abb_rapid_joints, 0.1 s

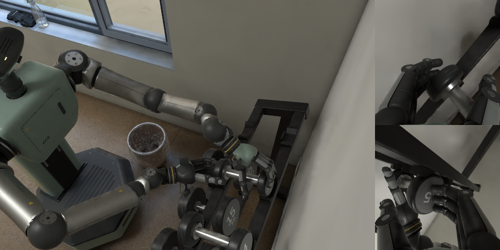R joints 93 18 -119 92 19 -37 -25, 725 125 753, 80 59 -11, -55 64 -54, 76, tips 0 -98 131, 23 -4 136, 0 -4 136, -23 -5 135. L joints 66 10 -27 61 -32 -45 85, 908 102 836, 88 -24 -41, -47 -52 -71, 82, tips 0 99 130, 23 1 140, 0 -1 138, -23 -5 142. Torso joints 407. Camera 928 -376 1740, -31 51 -80, 90 43 -7
T_ROB_R: MoveAbsJ [93.4,17.5,-119.4,91.9,18.7,-37.3,-25.4], vmax, fine, tool0;
T_ROB_R: g_MoveTo 75.8;
T_ROB_R: Set_thumb [0.0,-98.0,131.0];
T_ROB_R: Set_index [23.0,-4.2,136.1];
T_ROB_R: Set_middle [0.0,-4.4,135.9];
T_ROB_R: Set_ring [-23.0,-4.9,135.4];
T_ROB_L: MoveAbsJ [66.1,10.4,-26.6,60.5,-32.1,-45.0,85.0], vmax, fine, tool0;
T_ROB_L: g_MoveTo 81.6;
T_ROB_L: Set_thumb [0.0,98.7,130.1];
T_ROB_L: Set_index [23.0,0.6,140.2];
T_ROB_L: Set_middle [0.0,-0.6,137.7];
T_ROB_L: Set_ring [-23.0,-5.0,141.9];
Set_torso [407.2];

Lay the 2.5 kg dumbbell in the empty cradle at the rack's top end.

T_ROB_R: MoveAbsJ [95.3,18.3,-117.0,91.4,15.6,-37.3,-23.7], vmax, fine, tool0;
T_ROB_R: g_MoveTo 61.5;
T_ROB_R: Set_thumb [0.0,-98.4,131.3];
T_ROB_R: Set_index [23.0,-15.5,129.8];
T_ROB_R: Set_middle [0.0,-14.6,132.3];
T_ROB_R: Set_ring [-23.0,-13.4,133.1];
T_ROB_L: MoveAbsJ [65.5,10.7,-25.4,64.2,-34.3,-48.2,86.7], vmax, fine, tool0;
T_ROB_L: g_MoveTo 67.2;
T_ROB_L: Set_thumb [0.0,98.0,130.7];
T_ROB_L: Set_index [23.0,0.5,139.7];
T_ROB_L: Set_middle [0.0,16.5,124.3];
T_ROB_L: Set_ring [-23.0,13.5,129.6];
